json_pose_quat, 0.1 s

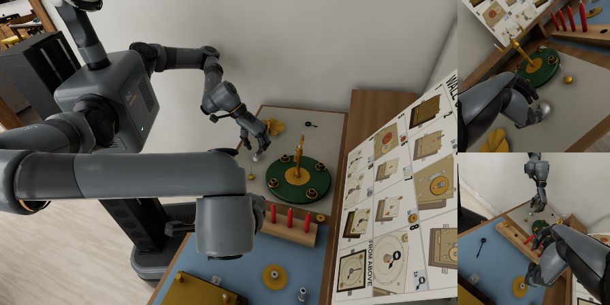R 438 -420 165, -1 0 -100, 26 97 0, 16, tips 17 24 107, 26 69 109, 6 44 75, -13 40 67. L 478 -26 50, 0 -1 -100, -87 50 -1, 26, tips 17 -25 123, 25 -68 125, 6 -69 124, -13 -40 67. Base. Camera 475 -691 629, -11 74 -66, 99 2 -14
{"right": {"position": [0.438, -0.420, 0.165], "rotation": [0.003, -0.130, -0.992, 0.002], "gripper": 0.016, "thumb": [0.017, 0.024, 0.107], "index": [0.026, 0.069, 0.109], "middle": [0.006, 0.044, 0.075], "ring": [-0.013, 0.040, 0.067]}, "left": {"position": [0.478, -0.026, 0.050], "rotation": [0.001, 0.499, -0.866, 0.005], "gripper": 0.026, "thumb": [0.017, -0.025, 0.123], "index": [0.025, -0.068, 0.125], "middle": [0.006, -0.069, 0.124], "ring": [-0.013, -0.040, 0.067]}, "base": [0.000, 0.000, 0.000]}

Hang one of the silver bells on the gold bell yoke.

{"right": {"position": [0.439, -0.420, 0.165], "thumb": [0.017, 0.023, 0.108]}, "left": {"position": [0.478, -0.026, 0.034], "rotation": [0.001, 0.500, -0.866, 0.006], "thumb": [0.017, -0.026, 0.123], "index": [0.026, -0.067, 0.125], "middle": [0.006, -0.068, 0.124]}}
